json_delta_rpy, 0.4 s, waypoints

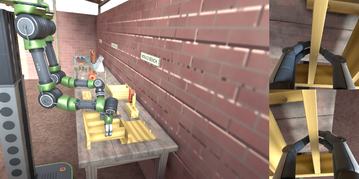R 457 -309 120, 0 0 -100, 1 -100 0, 11, tips 0 -13 144, 12 15 146, -12 15 146. L 455 -55 122, 0 0 -100, 1 -100 0, 11, tips 0 14 144, 12 -14 146, -12 -15 147. Base. Camera 248 -1246 745, 35 88 -31, 94 -34 8

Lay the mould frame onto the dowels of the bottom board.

{"right": {"position": {"x": -0.5, "y": -0.1, "z": 2.4}, "rotation": {"roll": 0.2, "pitch": 0.0, "yaw": 0.0}, "grip": 0.00, "thumb": {"thumb_x": 0.0, "thumb_y": 28.1, "thumb_z": -16.0}, "index": {"index_x": 0.0, "index_y": -27.9, "index_z": -14.0}, "middle": {"middle_x": 0.0, "middle_y": -26.9, "middle_z": -13.9}}, "left": {"position": {"x": -0.3, "y": -0.7, "z": 2.6}, "rotation": {"roll": -0.2, "pitch": -0.1, "yaw": 0.1}, "grip": 0.00, "thumb": {"thumb_x": 0.0, "thumb_y": -29.6, "thumb_z": -17.5}, "index": {"index_x": 0.0, "index_y": 26.9, "index_z": -13.1}, "middle": {"middle_x": 0.0, "middle_y": 28.0, "middle_z": -13.9}}, "base": {"forward": 8.9, "left": 0.3, "turn_left": 0.0}}
